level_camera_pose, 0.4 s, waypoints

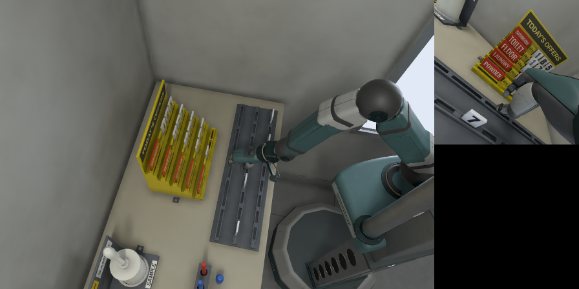R 106 1161 520, -14 99 5, -96 -15 22, 10, tips 15 29 124, 15 65 125, 6 44 73. Base. Camera 1245, 2 88 47, 100 -3 0
R526790380486599505404485522010t500500500i500500500m500500500 B500500500

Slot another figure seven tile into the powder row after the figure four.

R535794373491600505402491516010
